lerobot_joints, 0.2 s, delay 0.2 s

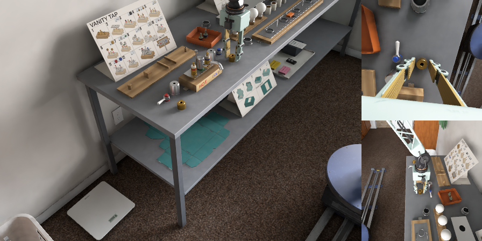R joints -16 51 98 0 31 -74, 815 221 835, 0 0 -100, -100 0 0, 50. Torso joints 151. Base. Camera -37 1519 1842, 50 -52 -69, -75 -66 -5
{"j1.pos": -15.7, "j2.pos": 51.1, "j3.pos": 97.7, "j4.pos": 0.1, "j5.pos": 31.4, "j6.pos": -74.2, "grip.pos": 28, "t1.pos": 151.4, "forward.pos": 0.0, "left.pos": 0.0, "turn_left.pos": 0.0}

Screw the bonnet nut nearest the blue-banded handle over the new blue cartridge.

{"j1.pos": -15.7, "j2.pos": 51.2, "j3.pos": 97.8, "j4.pos": 0.1, "j5.pos": 31.1, "j6.pos": -74.2, "grip.pos": 18, "t1.pos": 151.4, "forward.pos": 0.1, "left.pos": 0.1, "turn_left.pos": 0.0}
